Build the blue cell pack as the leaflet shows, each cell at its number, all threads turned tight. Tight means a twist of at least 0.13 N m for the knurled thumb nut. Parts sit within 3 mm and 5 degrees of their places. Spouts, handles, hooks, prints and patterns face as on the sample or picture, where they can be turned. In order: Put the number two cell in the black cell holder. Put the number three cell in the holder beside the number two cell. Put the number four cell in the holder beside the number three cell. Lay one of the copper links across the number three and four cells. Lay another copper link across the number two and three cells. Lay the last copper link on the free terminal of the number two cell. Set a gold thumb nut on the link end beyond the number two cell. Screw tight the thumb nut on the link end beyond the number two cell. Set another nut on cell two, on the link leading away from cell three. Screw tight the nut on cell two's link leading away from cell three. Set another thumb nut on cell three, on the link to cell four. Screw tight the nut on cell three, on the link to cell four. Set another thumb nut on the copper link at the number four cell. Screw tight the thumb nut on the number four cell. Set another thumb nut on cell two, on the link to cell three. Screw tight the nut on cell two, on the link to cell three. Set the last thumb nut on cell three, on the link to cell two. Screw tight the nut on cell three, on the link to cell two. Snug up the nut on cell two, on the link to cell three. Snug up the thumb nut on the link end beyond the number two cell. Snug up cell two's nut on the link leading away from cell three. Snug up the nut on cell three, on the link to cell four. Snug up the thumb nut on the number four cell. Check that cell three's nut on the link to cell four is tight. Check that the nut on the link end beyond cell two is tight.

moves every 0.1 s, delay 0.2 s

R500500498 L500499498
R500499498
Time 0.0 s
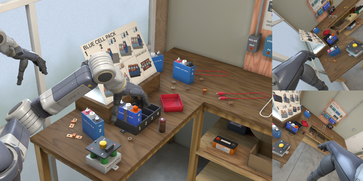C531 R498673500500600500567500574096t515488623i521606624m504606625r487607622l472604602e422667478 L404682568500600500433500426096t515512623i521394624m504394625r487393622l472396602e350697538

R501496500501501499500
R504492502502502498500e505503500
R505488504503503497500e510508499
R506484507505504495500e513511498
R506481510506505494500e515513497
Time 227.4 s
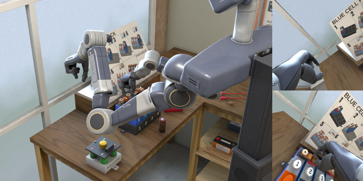C531 R497734623500600500420500560000t505536624i526558626m507544570r490542562l479540556e590714607 L447690584500600500579501438014t515474625i515433625m506456574r490460566l478461559e477696515

Ri496488495
Rt511512496
Ri498487496
Rt504498500i498502500
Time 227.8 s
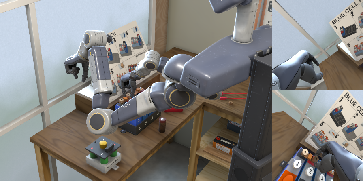C531 R497734623500600500420500560005t511533624i519561626m507544570r490542562l479540556e591714607 L447690584500600500579501438014t515474625i515433625m506456574r490460566l478461559e477696515

Rt503496500i499505500
Rt500496500
Rt495498500i505502500
Rt488501500i510498500
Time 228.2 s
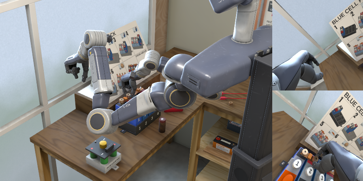C531 R497734623500600500420500560009t516530624i515564626m507544570r490542562l479540556e591714607 L448690584500600500579501438014t515474625i515433625m506456574r490460566l478461559e477696515

Rt485505500i513494500
Rt489507499i510493499
Rt497509499i503492499
Rt506511499i496489498
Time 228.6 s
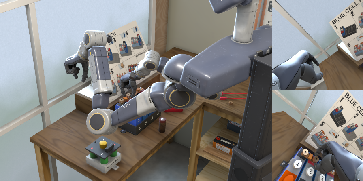C531 R497734622500600500420500560010t506529625i525564626m507544570r490542562l479540556e590714607 L447690584500600500579501438014t515474625i515433625m506456574r490460566l478461559e477696515

Rt510513498i493486496
Rt511507500i495490497
Rt511507499
Ri495491496
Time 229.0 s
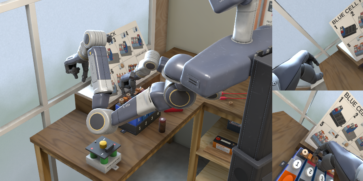C531 R497734623500600500420500560000t503537624i527557626m507544570r490542562l479540556e590714607 L447690584500600500579501438014t515474625i515433625m506456574r490460566l478461559e477696515

Rt511507498i494490496
R501500498t512508497i494490495
Rt512509496i495489495
Rt512510496i496488495
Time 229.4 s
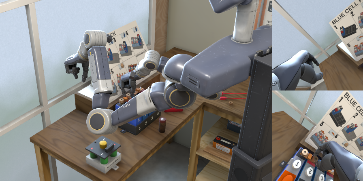C531 R497734623500600500420500560001t506536624i524559626m507544570r490542562l479540556e591714607 L447690584500600500579501438014t515474625i515433625m506456574r490460566l478461559e477696515

Rt511511496i496488496
Rt510512496
Rt504499500i497500500
Rt502496500i499503500
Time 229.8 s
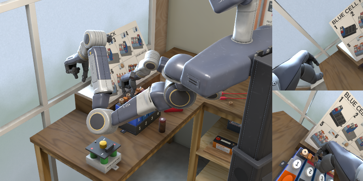C531 R497735623500600500420500560006t512532624i518561626m507544570r490542562l479540556e591714607 L448690584500600500579501438014t515474625i515433625m506456574r490460566l478461559e477696515

Rt501495500i499504500
Rt497496500i503503500
Rt491500500i509500500
Rt486504500i513496500
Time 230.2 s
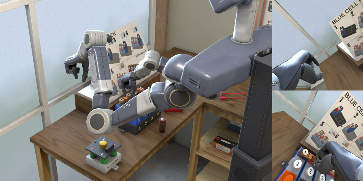C531 R497735622500600500420500560011t516529624i515564626m507544570r490542562l479540556e590714607 L447690584500600500579501438014t515474625i515433625m506456574r490460566l478461559e477696515

Rt487507500i512493500
Rt494508500i506492499
Rt503510499i499490498
Rt509513498i493487496
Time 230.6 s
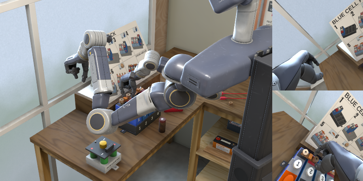C531 R497735622500600500420500560008t503530624i527562626m507544570r490542562l479540556e590714607 L447690584500600500579501438014t515474625i515433625m506456574r490460566l478461559e477696515

Rt512508499
hold
hold
Rt510507498i495491496
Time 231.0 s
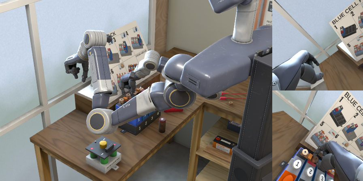C531 R497735623500600500420500560000t504538624i527557626m507544570r490542562l479540556e590714607 L447690584500600500579501438014t515474625i515433625m506456574r490460566l478461559e477696515

Rt511508497i494491496
Rt512509497i494490496
Rt512510496i495489496
Ri496488496
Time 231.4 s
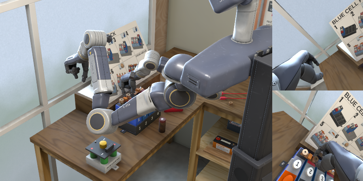C531 R497735623500600500420500560002t507535624i524559626m507544570r490542562l479540556e591714607 L447690584500600500579501438014t515474625i515433625m506456574r490460566l478461559e477696515

Rt510513496
Rt504500500i497500500
Rt503498500i499503500
Rt502496499i499505499
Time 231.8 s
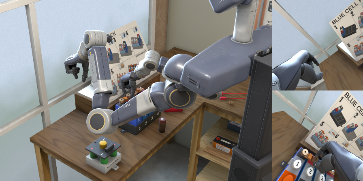C531 R497735623500600500420500560006t514531624i516561626m507544570r490542562l479540556e591714607 L447690584500600500579501438014t515474625i515433625m506456574r490460566l478461559e477696515

Rt499496499i501503499
Rt493498500i506501500
Rt487502500i511498500
Rt486506500i513494500
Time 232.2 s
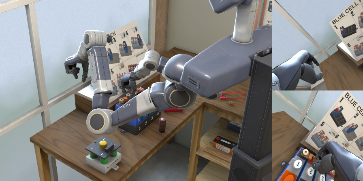C531 R496735622500600500420500560012t517528624i515565625m507544570r490542562l479540556e590714607 L447690584500600500579501438014t515474625i515433625m506456574r490460566l478461559e477696515

Rt491508500i509493500
Rt500510500i502491499
Rt507512499i495488497
R502500499t510512498i493486496
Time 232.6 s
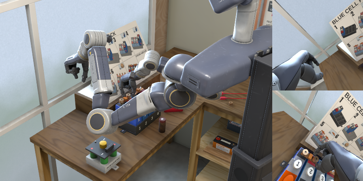C531 R497735622500600500420500560006t502532624i529561626m507544570r490542562l479540556e590714607 L447690584500600500579501438014t515474625i515433625m506456574r490460566l478461559e477696515

Rt510507499i494490497
Rt510506499i495491497
Rt511507498i495491496
Rt511508498i495491496
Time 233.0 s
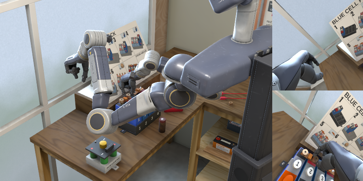C531 R497735623500600500420500560000t504538624i527557626m507544570r490542562l479540556e591714607 L447690584500600500579501438014t515474625i515433625m506456574r490460566l478461559e477696515

Rt512509497i495490496
Rt512510496i495489495
Rt512511496i496488496
Ri497488496
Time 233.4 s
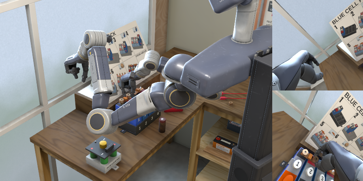C531 R497735622500600500420500560003t507534624i522560626m507544570r490542562l479540556e591714607 L447690584500600500579501438014t515474625i515433625m506456574r490460566l478461559e477696515

hold
Rt503499500i498501500
Rt502496499i499504499
Rt501495499
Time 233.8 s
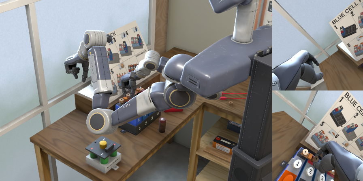C531 R497735622500600500420500560006t514532624i517562626m507544570r490542562l479540556e591714607 L447690584500600500579501438014t515474625i515433625m506456574r490460566l478461559e477696515

Rt496497499i504502499
Rt489500500i509499500
Rt486505500i513496500
Rt487507500i511494500
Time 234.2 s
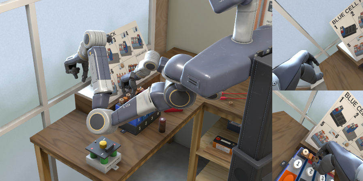C531 R497735622500600500420500560012t517528624i516565625m507544570r490542562l479540556e591714607 L447690584500600500579501438014t515474625i515433625m506456574r490460566l478461559e477696515

Rt496509500i505492500
Rt504511499i497489498
Rt510513499i493486497
Rt511508500
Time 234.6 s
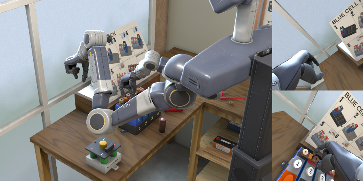C531 R497735623500600500420500560004t501533624i530561626m507544570r490542562l479540556e591714607 L447690584500600500579501438014t515474625i515433625m506456574r490460566l478461559e477696515

Rt510507499i495491497
Rt511507498i495491496
Ri494491496
Rt511508497i494490495
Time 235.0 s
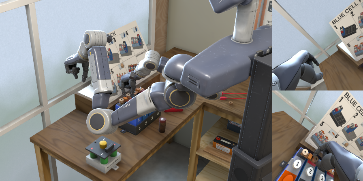C531 R497734623500600500420500560000t505537624i527557626m507544570r490542562l479540556e591714607 L448690584500600500579501438014t515474625i515433625m506456574r490460566l478461559e477696515

Rt512509497i495490496
Rt512510496i495489495
Rt511512496
hold
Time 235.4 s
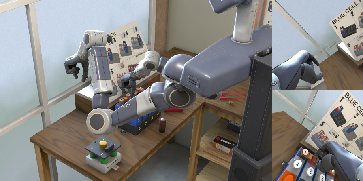C531 R497735622500600500420500560004t508534624i521560626m507544570r490542562l479540556e591714607 L447690584500600500579501438014t515474625i515433625m506456574r490460566l478461559e477696515

Rt504500500i498500500
Rt502497500i498503500
Rt502495500i499504500
Rt498496500i502503500
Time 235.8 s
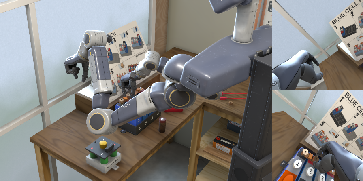C531 R497735622500600500420500560007t515532624i516562626m507544570r490542562l479540556e591714607 L447690584500600500579501438014t515474625i515433625m506456574r490460566l478461559e477696515

Rt492499500i507500500
Rt487503500i512497500
Rt486507500i512494500
Rt492508499i507493499
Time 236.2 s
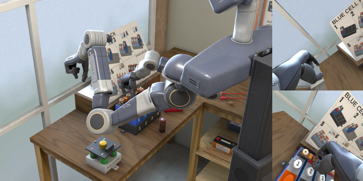C531 R497735622500600500420500560013t514527624i518566626m507544570r490542562l479540556e591714607 L447690584500600500579501438014t515474625i515433625m506456574r490460566l478461559e477696515

Rt501510499i500490498
Rt508512498i495487497
Rt510512498i493486496
Rt510507499i495491497
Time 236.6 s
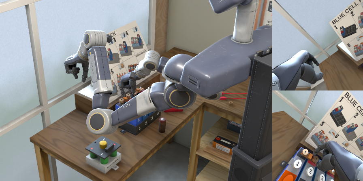C531 R497735623500600500420500560002t502535624i529560626m507544570r490542562l479540556e591714607 L447690584500600500579501438014t515474625i515433625m506456574r490460566l478461559e477696515

Rt510507499i495491497
Rt511507498i495491496
Rt512508498i495491496
Rt512508497i494490496
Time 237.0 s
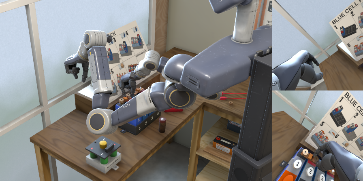C531 R497735622500600500420500560000t504537624i526557626m507544570r490542562l479540556e591714607 L447690584500600500579501438014t515474625i515433625m506456574r490460566l478461559e477696515

Rt512510496
Rt511511496i495488496
Rt510513496
hold
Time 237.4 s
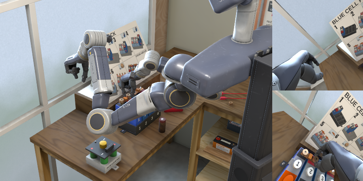C531 R497735622500600500420500560004t509533624i521560626m507544570r490542562l479540556e591714607 L447690584500600500579501438014t515474625i515433625m506456574r490460566l478461559e477696515

Rt503498499i499502499
Rt501495499i499504499
Rt499495499i500504499
Rt494497500i505502500
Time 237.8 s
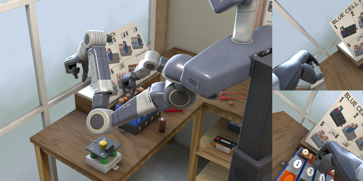C531 R497735622500600500420500560007t516531624i516562626m507544570r490542562l479540556e591714607 L447690584500600500579501438014t515474625i515433625m506456574r490460566l478461559e477696515

Rt489502500i511499500
Rt486506500i513495500
Rt490508500i510493500
Rt497509500i503491499
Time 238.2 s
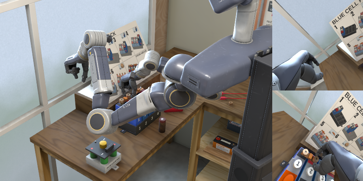C531 R497735622500600500420500560013t511527624i520565626m507544570r490542562l479540556e591714607 L447690584500600500579501438014t515474625i515433625m506456574r490460566l478461559e477696515

Rt505511500i496489498
Rt510512498i493486496
Rt511507499i494490497
hold
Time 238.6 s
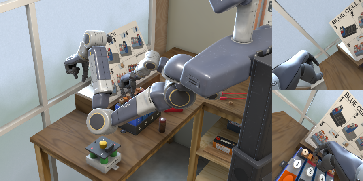C531 R497735623500600500420500560000t503536624i529558625m507544570r490542562l479540556e591714607 L447690584500600500579501438014t515474625i515433625m506456574r490460566l478461559e477696515

Rt511507498i495491496
Ri495490496
Rt511509497i494490496
Rt511510497i494489496
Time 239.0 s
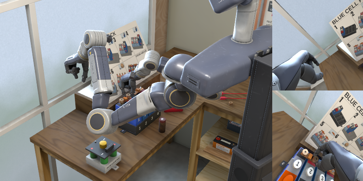C531 R497735622500600500420500560000t506536624i526558626m507544570r490542562l479540556e591714607 L447690584500600500579501438014t515474625i515433625m506456574r490460566l478461559e477696515

Rt512511496
Ri496488496
Rt509513496
Rt504499499i497501499
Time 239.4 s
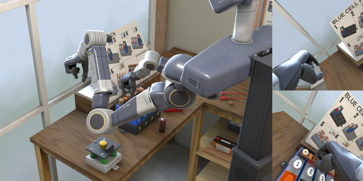C531 R496735622500600500420500560006t511532624i519561626m507544570r490542562l479540556e591714607 L447690584500600500579501438014t515474625i515433625m506456574r490460566l478461559e477696515

Rt502496499i499503499
Rt501496500i500504500
Rt496497500i503503500
Rt490500500i508500500
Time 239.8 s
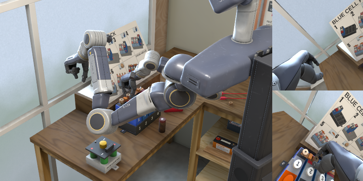C531 R497735622500600500420500560008t516531624i515563626m507544570r490542562l479540556e591714607 L447690584500600500579501438014t515474625i515433625m506456574r490460566l478461559e477696515

Rt486504500i513496500
Rt487507500i512493500
Rt494508500i506492499
Rt503510499i499490498
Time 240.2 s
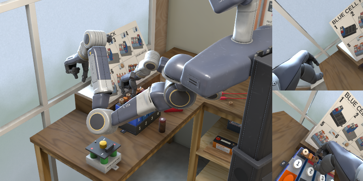C531 R497735622500600500420500560011t508528624i523565626m507544570r490542562l479540556e591714607 L447690584500600500579501438014t515474625i515433625m506456574r490460566l478461559e477696515

Rt509512498i493487496
Rt511508499i493488497
Rt510507499
Rt511507499i496491497
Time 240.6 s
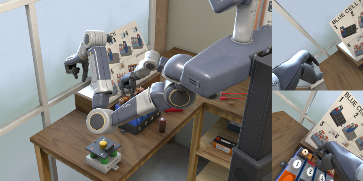C531 R497735623500600500420500560000t504537624i528557625m507544570r490542562l479540556e591714607 L447690584500600500579500438014t515474625i515433625m506456574r490460566l478461559e477696515

Ri495490496
Rt511508497i494490495
Rt511509496i494490495
Rt512510496i495489495
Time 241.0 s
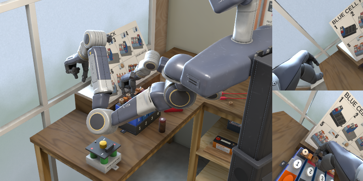C531 R497735623500600500420500560001t506536624i525558626m507544570r490542562l479540556e591714607 L447690584500600500579501438014t515474625i515433625m506456574r490460566l478461559e477696515

Rt511512496i496488496
hold
Rt504500500i498500500
Rt502498500i499502500
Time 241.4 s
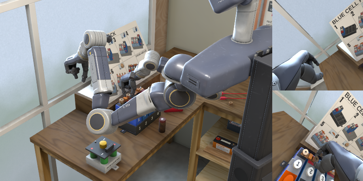C531 R497735622500600500420500560006t513532624i518561626m507544570r490542562l479540556e591714607 L447690584500600500579501438014t515474625i515433625m506456574r490460566l478461559e477696515

Rt501495500i499504500
R501500500t499496499i501503499
Rt493498500i506501500
Rt488503500i512497500
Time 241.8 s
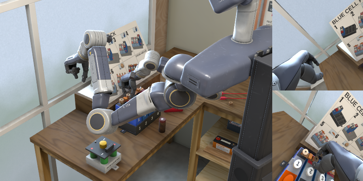C531 R497735622500600500420500560010t516530624i515564626m507544570r490542562l479540556e591714607 L447690584500600500579501438014t515474625i515433625m506456574r490460566l478461559e477696515

Rt486506500i513494500
Rt491508500i509493500
Rt499509499i501491498
Rt507512499i495488497
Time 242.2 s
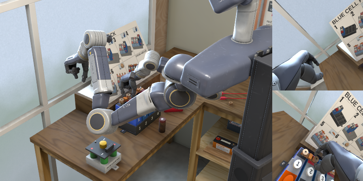C531 R497735622500600500420500560009t506530624i526563626m507544570r490542562l479540556e591714607 L447690584500600500579501438014t515474625i515433625m506456574r490460566l478461559e477696515

Rt510512498i493486496
Rt510507499i494490497
Rt510507499i495491497
Rt511507498i495491496
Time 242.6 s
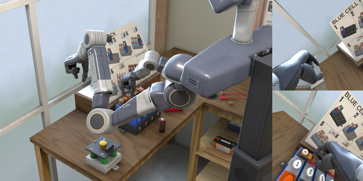C531 R497735623500600500420500560000t504537624i527557626m507544570r490542562l479540556e591714607 L447690584500600500579501438014t515474625i515433625m506456574r490460566l478461559e477696515

Rt511508498i495491496
Rt512509497i495490496
Rt512510496i495490495
Ri495489496
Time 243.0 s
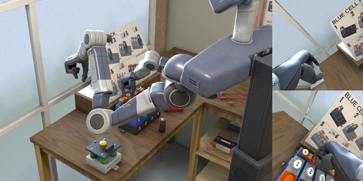C531 R496735622500600500420500560002t506535624i524558626m507544570r490542562l479540556e591714607 L447690584500600500579501438014t515474625i515433625m506456574r490460566l478461559e477696515

Rt510512496
Rt509513496
Rt504499500i498501500
Rt502496500i498504500
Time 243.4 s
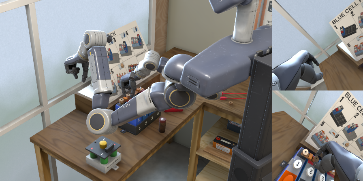C531 R497735622500600500420500560007t513532624i517561626m507544570r490542562l479540556e591714607 L447690584500600500579501438014t515474625i515433625m506456574r490460566l478461559e477696515

Rt500496500
Rt496497499i504503499
Rt490501500i510499500
Rt486505500i514496500
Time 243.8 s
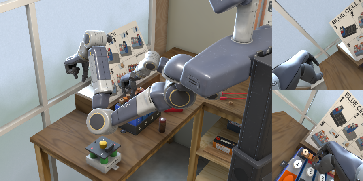C531 R497735622500600500420500560011t517529624i515564626m507544570r490542562l479540556e591714607 L447690584500600500579501438014t515474625i515433625m506456574r490460566l478461559e477696515

Rt487507500i511494500
Rt495508500i504492499
Rt504511499i497489498
Rt510513498i493486496
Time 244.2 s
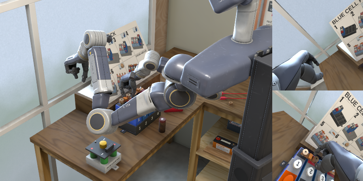C531 R497735622500600500420500560007t503531624i528562626m507544570r490542562l479540556e591714607 L447690584500600500579501438014t515474625i515433625m506456574r490460566l478461559e477696515

Rt511508499i494489497
hold
Rt511507498i495491496
Rt511508498i495491496
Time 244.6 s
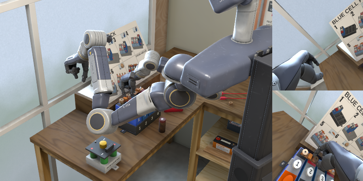C531 R497735623500600500420500560000t504537624i527557626m507544570r490542562l479540556e591714607 L447690584500600500579501438014t515474625i515433625m506456574r490460566l478461559e477696515

Rt511508497i494490496
Rt512509497i495490496
Rt512511496i495489496
Rt511512496i496488496
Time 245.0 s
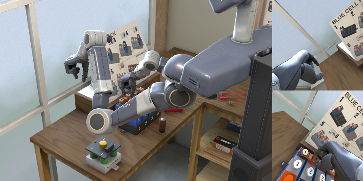C531 R497735623500600500420500560002t506535624i524559626m507544570r490542562l479540556e591714607 L447690584500600500579501438014t515474625i515433625m506456574r490460566l478461559e477696515

hold
Rt504500499i497500499
Rt502497499i499503499
Rt501496499i499504499
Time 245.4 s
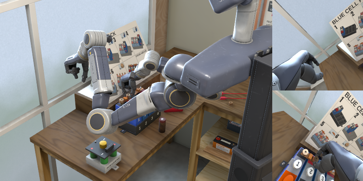C531 R496735622500600500420500560007t514531625i517561626m507544570r490542562l479540556e591714607 L447690584500600500579501438014t515474625i515433625m506456574r490460566l478461559e477696515

Rt498497500i502503500
Rt492499500i507501500
Rt487503500i512497500
Rt486507500i513494500
